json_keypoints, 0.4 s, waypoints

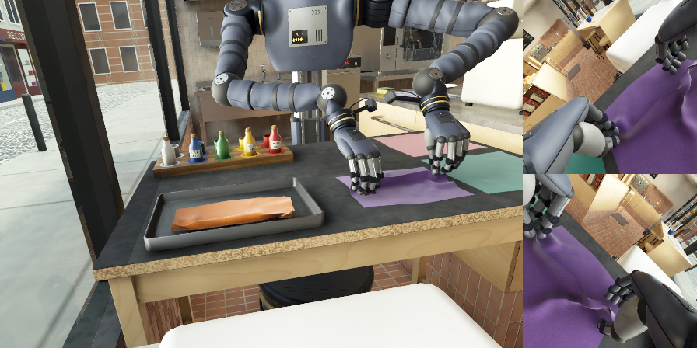R 541 125 17, 5 2 -100, 87 49 5, 33, tips 15 23 124, 21 71 125, 4 70 125, -13 69 122, -28 71 109. L 486 299 34, 5 1 -100, -99 -13 -5, 0, tips 15 -37 125, 21 -51 126, 4 -49 126, -12 -47 122, -27 -49 109. Base. Camera 1254 11 311, -93 -16 -34, -15 99 -7
{"right": {"points": [535.4, 122.4, 137.1, 518.3, 112.4, 15.9, 564.3, 138.1, 18.8], "thumb": [14.7, 22.5, 124.5], "index": [20.9, 70.5, 125.3], "middle": [3.8, 70.2, 125.4], "ring": [-12.8, 69.0, 121.7], "little": [-27.9, 70.7, 109.4]}, "left": {"points": [479.5, 297.5, 154.0, 476.0, 298.0, 33.6, 495.8, 300.6, 34.7], "thumb": [15.0, -36.8, 125.2], "index": [21.5, -50.5, 125.7], "middle": [4.0, -49.5, 125.9], "ring": [-12.4, -46.6, 121.9], "little": [-27.2, -48.5, 109.3]}, "base": [0.0, 0.0, 0.000]}

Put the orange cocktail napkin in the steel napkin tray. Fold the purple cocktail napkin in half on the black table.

{"right": {"points": [531.2, 119.8, 137.9, 521.4, 113.9, 17.1, 552.9, 131.4, 19.0], "thumb": [15.1, 31.5, 124.5], "index": [20.9, 61.9, 125.3], "middle": [3.8, 61.6, 125.3], "ring": [-12.8, 60.5, 121.7], "little": [-28.0, 63.3, 109.4]}, "left": {"points": [479.5, 297.5, 154.2, 476.1, 298.0, 33.9, 495.9, 300.6, 35.0], "thumb": [16.2, -50.6, 121.1], "index": [20.3, -42.0, 122.9], "middle": [3.8, -45.8, 124.2], "ring": [-12.4, -46.5, 121.9], "little": [-27.1, -48.5, 109.3]}}
